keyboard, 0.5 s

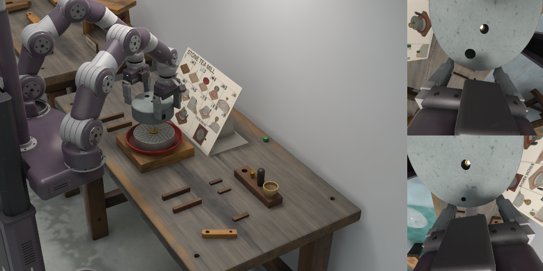R -128 1179 1953, -1 100 1, 64 0 77, 94. L -248 1173 2053, 0 100 -1, -64 0 -77, 94. Base. Camera 1395, 0 55 83, 100 0 0

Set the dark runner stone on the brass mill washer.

R> d1 f15 L> f15
